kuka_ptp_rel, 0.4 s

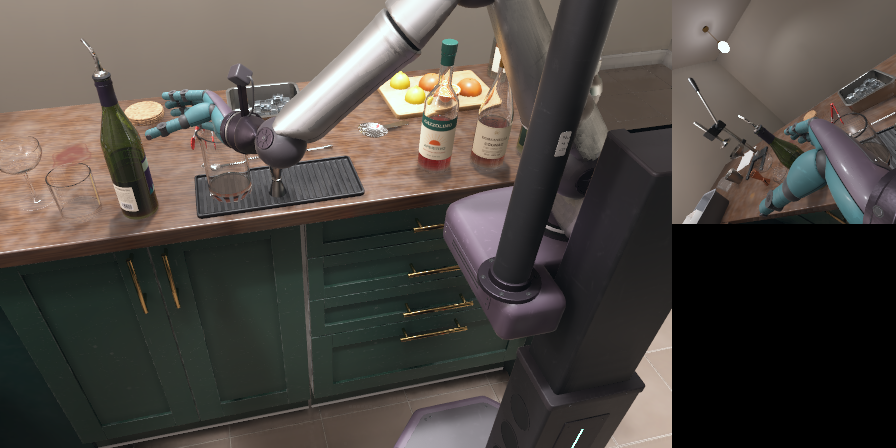R joints -78 36 0 99 54 -50 50, 306 623 281, 21 96 -16, 98 -22 -1, 96, tips 15 -12 123, 21 106 124, 4 106 125, -13 107 122, -28 104 102. Torso joints 806. Camera -548 518 740, 74 -16 -65, -22 -98 0

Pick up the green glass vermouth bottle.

PTP_REL {A1 2.12, A2 8.69, A3 0.27, A4 -15.82, A5 16.59, A6 -3.22, A7 -16.83}
